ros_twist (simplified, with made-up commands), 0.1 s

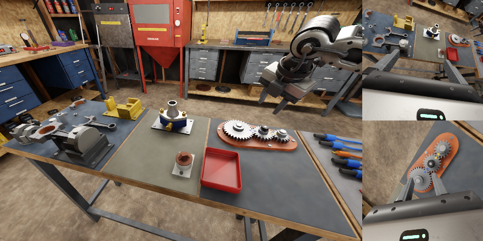R 466 -351 163, 33 -17 -93, -87 -43 -23, 45. L 299 259 327, 67 -43 -61, -47 -88 10, 110. Base. Head -9 37. Camera 126 -13 394, 79 -12 -60, -15 -99 0

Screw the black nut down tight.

right_twist: {linear: {x: -0.019, y: 0.070, z: 0.049}, angular: {x: -0.79, y: -0.44, z: 0.71}}
right_gripper: {position: 0.045}
left_twist: {linear: {x: 0.000, y: 0.000, z: 0.000}, angular: {x: 0.00, y: 0.00, z: 0.00}}
left_gripper: {position: 0.110}
cmd_vel: {linear: {x: 0.000, y: 0.000}, angular: {z: 0.00}}
head: {pan: 0.00, tilt: 0.00}
